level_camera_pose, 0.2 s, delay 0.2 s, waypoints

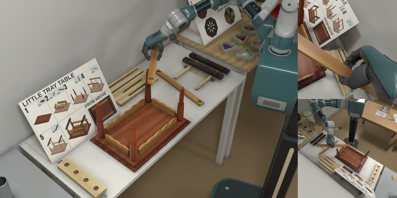R 26 1041 1467, 1 100 0, -100 1 6, 27, tips 17 24 125, 21 66 126, 5 66 126, -10 40 66, -21 39 60. Base. Camera 1308, 0 66 75, 100 -1 0
R506760617501600500400501506027t500500500i500500500m500500500r500500500l500500500 B500500500

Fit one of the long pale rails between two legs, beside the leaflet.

R491760599501600500407501536013t501515497i499492498m500493498r500500499l501500500
